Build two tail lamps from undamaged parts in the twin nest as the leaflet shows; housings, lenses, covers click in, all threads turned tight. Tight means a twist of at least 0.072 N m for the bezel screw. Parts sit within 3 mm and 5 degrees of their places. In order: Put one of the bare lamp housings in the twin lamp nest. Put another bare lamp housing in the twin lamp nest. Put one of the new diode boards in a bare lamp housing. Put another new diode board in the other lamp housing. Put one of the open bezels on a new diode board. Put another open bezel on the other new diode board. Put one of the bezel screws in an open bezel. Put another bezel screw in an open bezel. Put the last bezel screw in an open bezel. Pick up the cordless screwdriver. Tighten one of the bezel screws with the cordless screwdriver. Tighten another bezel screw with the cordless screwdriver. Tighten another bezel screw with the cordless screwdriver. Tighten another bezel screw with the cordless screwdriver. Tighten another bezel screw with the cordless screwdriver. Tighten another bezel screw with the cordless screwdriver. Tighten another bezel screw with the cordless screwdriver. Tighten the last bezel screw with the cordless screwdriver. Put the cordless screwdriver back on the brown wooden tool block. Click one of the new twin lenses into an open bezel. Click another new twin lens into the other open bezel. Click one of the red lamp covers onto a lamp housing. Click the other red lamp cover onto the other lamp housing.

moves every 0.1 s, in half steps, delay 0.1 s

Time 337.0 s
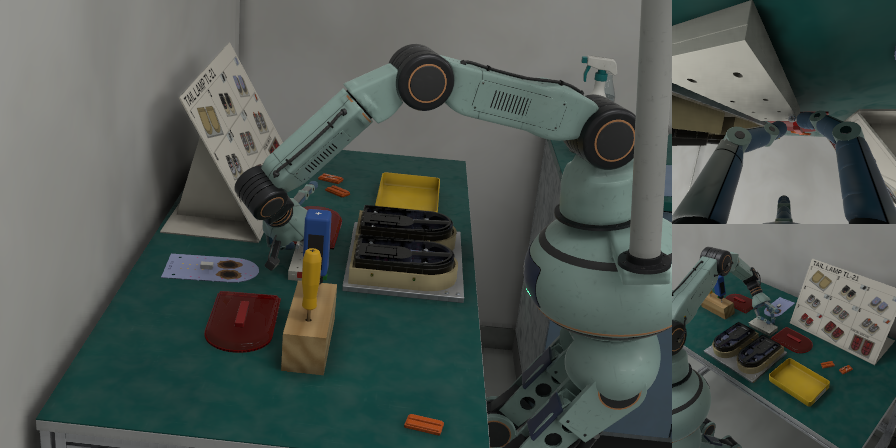C524 R495710696530566568429468563080t500495645i522513647m402557626e542615668

hold
hold
R500502500
R500504500
R500506500
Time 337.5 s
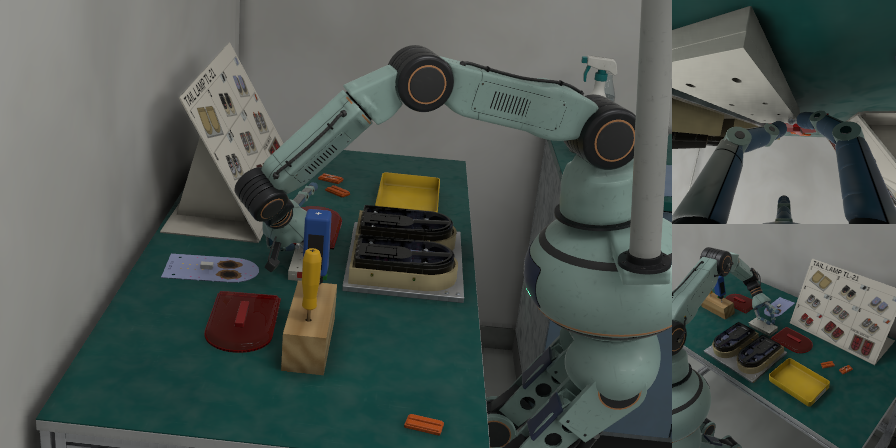C524 R495711696530567568429468563080t500495645i522513647m402557626e542616668

R500506500
R500506500
R500506500
hold
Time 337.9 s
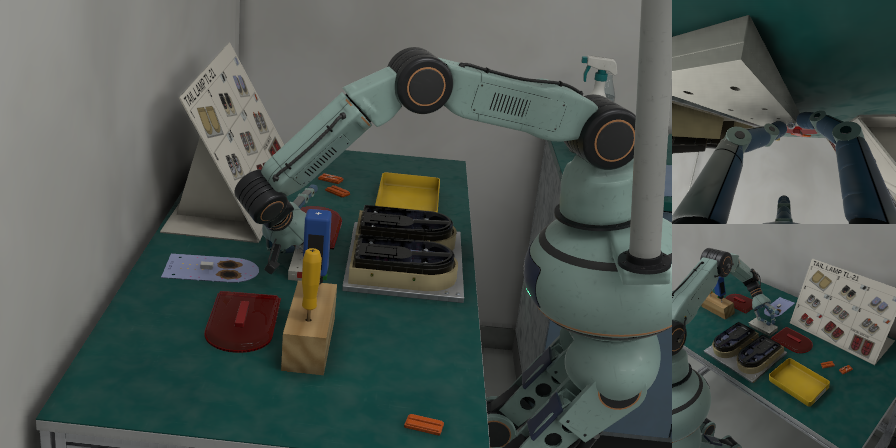C524 R495712696530566568429468563080t500495644i522513647m402557626e542617668

Rt500501500
hold
hold
R497502501t500499501
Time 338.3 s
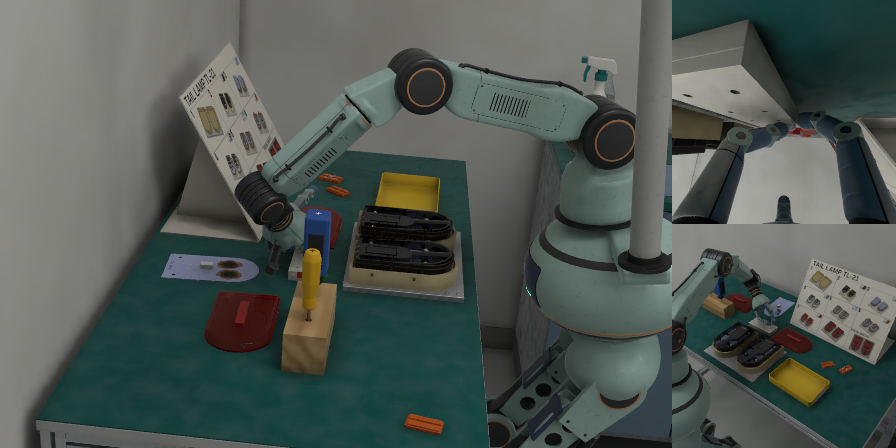C524 R495713696530566568429468563078t500497644i522513647m402557626e542617668

hold
R497502501
R496502502
hold
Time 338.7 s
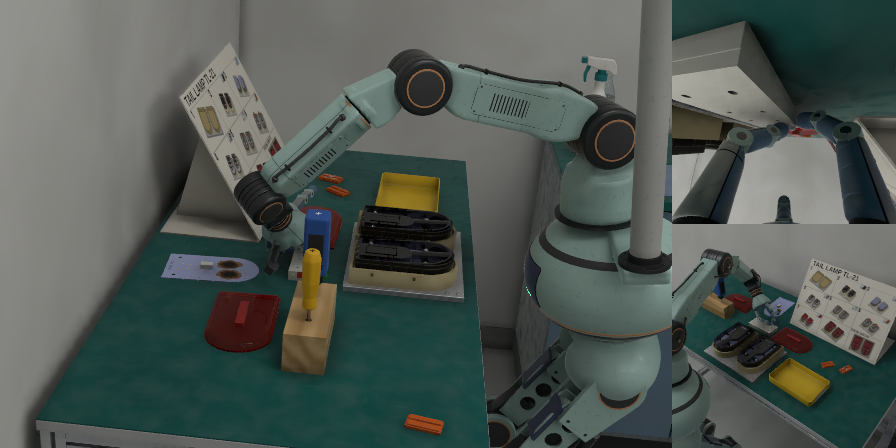C524 R494713696530566568429468563078t500497644i522513647m402557626e542617668

hold
hold
hold
Rt500499500i499499500
hold
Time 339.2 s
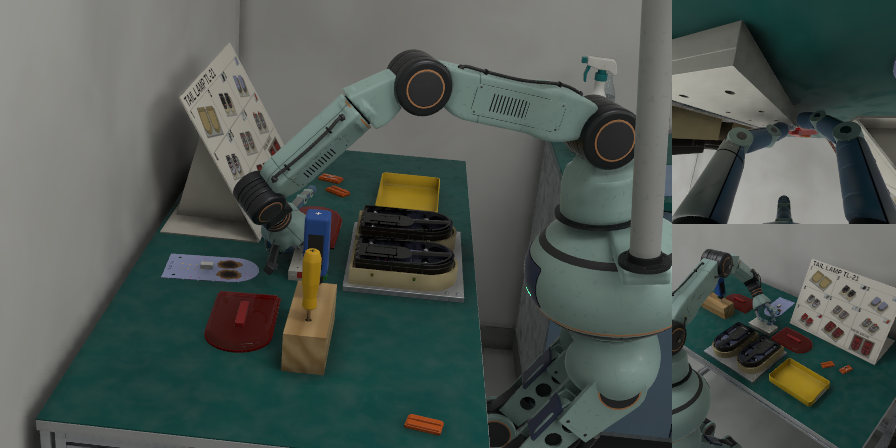C524 R494713696530566568429468563078t500497644i522513647m402557626e542617668

hold
R500500500t500499501i499499501
Ri499500500
hold
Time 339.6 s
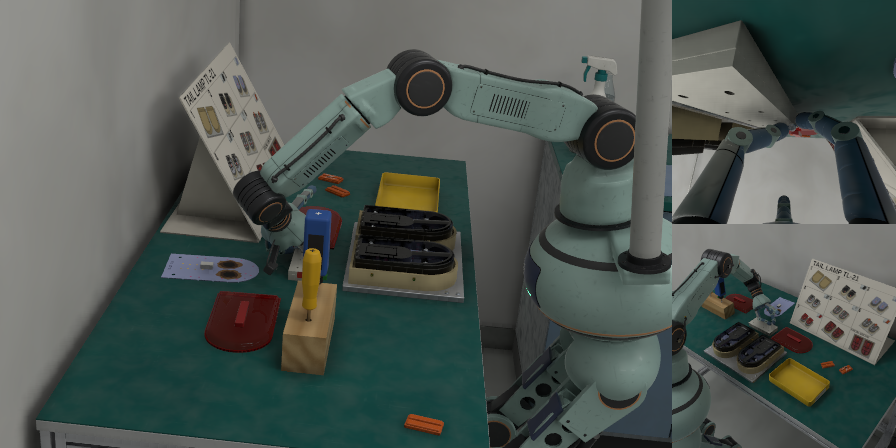C524 R494713696530566568429468563077t500498644i521512648m402557626e542617668

Ri499500501
Ri499499500
hold
Ri499499500
Ri499499500
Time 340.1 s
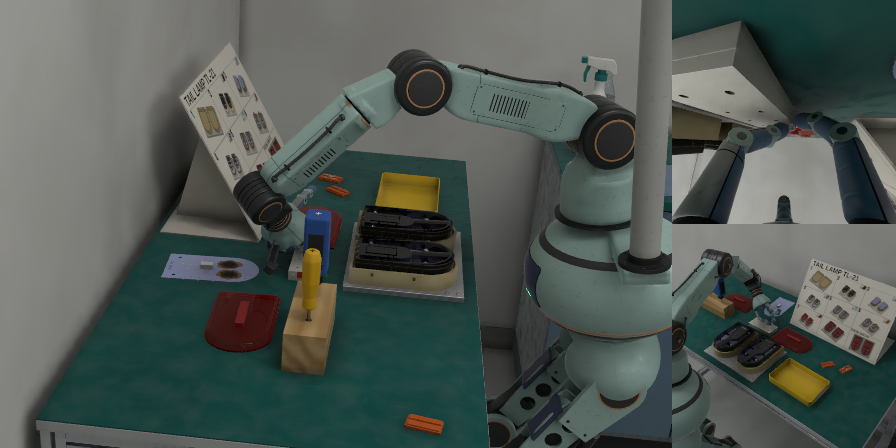C524 R494713696530567568429468563076t500498644i520511648m402557626e542617668

hold
hold
Ri499500500
hold
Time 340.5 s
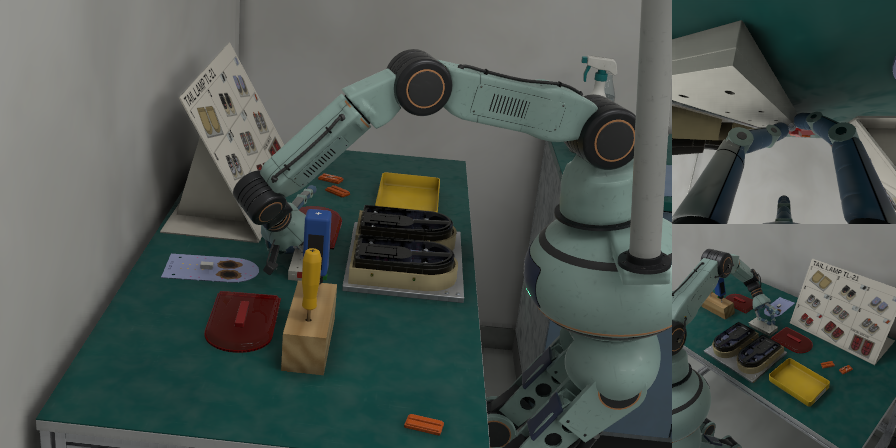C524 R494713696530567568429468563076t500497644i519511648m402557626e542617668

hold
hold
Ri499499500
hold
